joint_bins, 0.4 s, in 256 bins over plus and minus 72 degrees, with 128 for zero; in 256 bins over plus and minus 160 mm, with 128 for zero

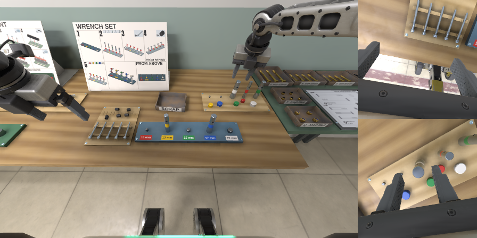R joints 109 31 -124 67 -76 65 -132, 611 -263 127, 24 -7 -97, -29 -96 0, 44. L joints 135 80 -124 130 -86 87 -133, 348 314 168, 17 0 -99, -1 -100 0, 110. Torso joints 360. Base. Head 0 50. Camera 117 0 429, 64 0 -77, 0 -100 0

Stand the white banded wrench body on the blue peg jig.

127 128 128 127 128 128 127 102 128 128 128 128 128 128 128 255 128 128 128 128 128 128
